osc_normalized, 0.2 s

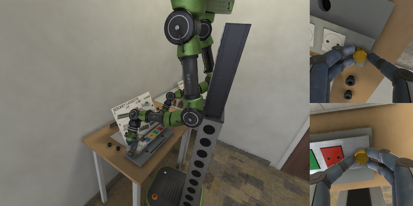R 217 -101 869, 0 -4 -100, -22 -98 4, 20, tips 0 -20 145, 12 18 146, -12 18 146. L 291 270 869, 1 -3 -100, -7 100 -3, 21, tips 0 19 144, 12 -19 146, -12 -19 146. Base. Camera -80 851 1568, 34 -82 -46, -91 -41 6

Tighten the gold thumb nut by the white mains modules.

[0.000, 0.000, 0.000, 0.009, -0.008, 0.668, 0.65, 0.000, 0.000, 0.000, 0.000, 0.000, 0.000, 0.000, 0.000, 0.000, -0.007, -0.005, -0.001, 0.002, -0.005, 0.689, 0.70, 0.000, -0.014, 0.006, 0.000, 0.026, 0.001, 0.000, -0.009, 0.001, 0.000, 0.000, 0.000]
